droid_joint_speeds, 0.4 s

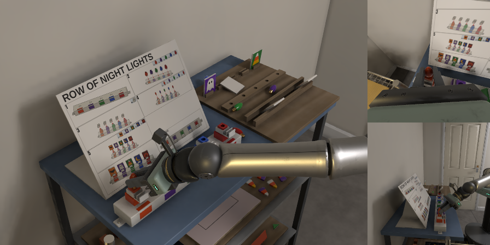R joints -51 81 -69 46 44 29 30, 835 348 968, 83 -7 -56, -9 -100 0, 21. Torso joints 538. Base. Camera 493 1015 1703, 24 -76 -61, -95 -30 0

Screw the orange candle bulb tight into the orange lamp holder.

[0.15, 0.20, -0.38, -0.56, -0.18, 0.56, 0.75, 0.68, 0.000, 0.000, 0.000, 0.000]
